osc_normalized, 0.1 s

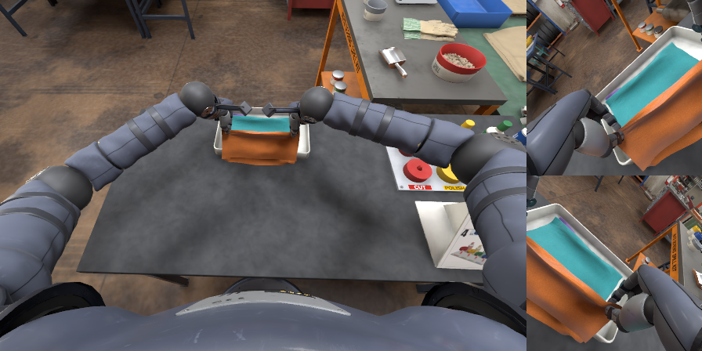R 591 -93 952, -4 0 -100, 100 6 -4, 0, tips 15 39 123, 17 54 125, 6 45 63, -10 43 56, -22 42 51. L 603 110 953, -4 0 -100, -98 18 4, 0, tips 15 -38 123, 17 -53 124, 7 -45 63, -10 -43 56, -22 -42 51. Base. Head 0 60. Camera 117 0 1504, 50 0 -87, 0 -100 0

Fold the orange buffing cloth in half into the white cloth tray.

[0.038, -0.002, -0.020, -0.004, 0.014, 0.001, 1.00, 0.000, 0.000, 0.000, 0.000, 0.000, 0.000, 0.000, 0.000, 0.000, 0.000, 0.000, 0.000, 0.000, 0.000, 0.000, 0.039, -0.001, -0.020, 0.000, 0.006, 0.000, 1.00, 0.000, 0.000, 0.000, 0.000, 0.000, 0.000, 0.000, 0.000, 0.000, 0.000, 0.000, 0.000, 0.000, 0.000, 0.000, 0.000, 0.000, 0.000, 0.000, 0.000]
